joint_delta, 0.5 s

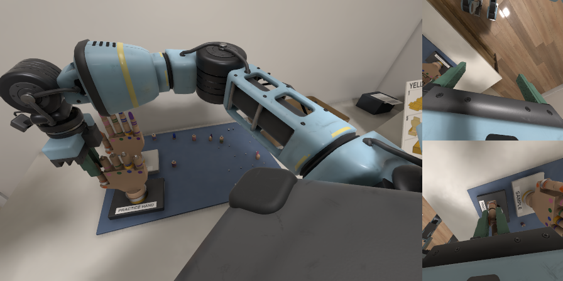R joints 131 24 -95 84 -82 91 11, 568 -115 167, 3 -3 -100, 75 -66 4, 15. L joints 143 40 -62 119 130 -115 93, 322 173 367, 0 0 -100, 0 100 0, 110. Torso joints 375. Base. Head -52 40. Camera 177 -67 487, 47 -61 -64, -79 -61 0

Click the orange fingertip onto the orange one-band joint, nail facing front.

R491502496504493491501485 L499499499498498499498500 B500500500
